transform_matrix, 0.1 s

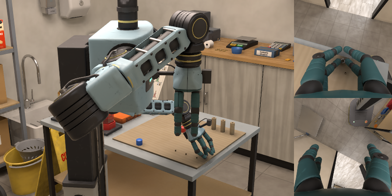R 241 -341 462, 0 0 -100, 0 100 0, 112, tips 19 -66 131, 19 66 131, -19 66 131, -19 -66 131. L 322 329 40, 55 -17 -82, -29 -96 0, 2, tips 18 9 131, 19 -10 131, -19 -13 132, -19 12 132. Base. Camera 257 -1265 839, -11 94 -33, 99 11 -1
right matrix: -1.000 0.000 -0.001 0.241 0.000 1.000 0.001 -0.341 0.001 0.001 -1.000 0.462; gripper: 0.112; thumb: 0.019 -0.066 0.131; index: 0.019 0.066 0.131; middle: -0.019 0.066 0.131; ring: -0.019 -0.066 0.131
left matrix: 0.782 -0.291 0.551 0.322 -0.236 -0.957 -0.170 0.329 0.577 0.003 -0.817 0.040; gripper: 0.002; thumb: 0.018 0.009 0.131; index: 0.019 -0.010 0.131; middle: -0.019 -0.013 0.132; ring: -0.019 0.012 0.132
base: 0.000 0.000 0.000

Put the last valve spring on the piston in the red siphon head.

right matrix: -1.000 0.000 0.000 0.241 0.000 1.000 0.000 -0.340 0.000 0.000 -1.000 0.462
left gripper: 0.000; thumb: 0.018 0.004 0.131; index: 0.019 -0.005 0.131; middle: -0.019 -0.013 0.131; ring: -0.019 0.012 0.131
